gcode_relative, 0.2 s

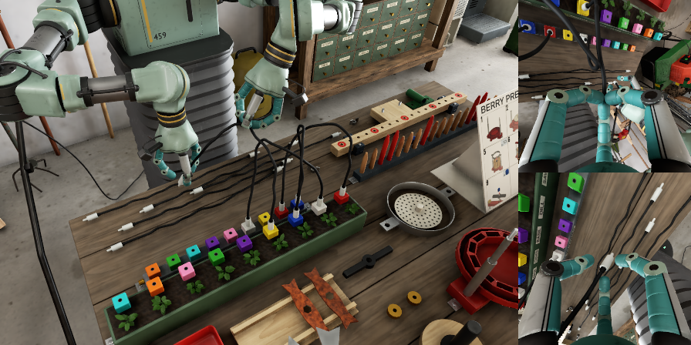R 463 -146 171, 7 -2 -100, -99 8 -7, 36, tips 0 -26 146, 23 13 146, -22 13 146. L 529 -5 303, 0 -47 -89, 67 -66 35, 4, tips 0 9 132, 9 -5 133, -9 -6 134. Base. Camera 1109 -311 802, -62 36 -70, 50 86 0

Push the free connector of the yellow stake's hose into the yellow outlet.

T1 G91 G1 X0.2 Y0.1 Z-2.9 A0.0 B0.0 C0.0 S36.6
T2 G91 G1 X0.0 Y0.0 Z0.0 A0.0 B0.0 C0.0 S0.0
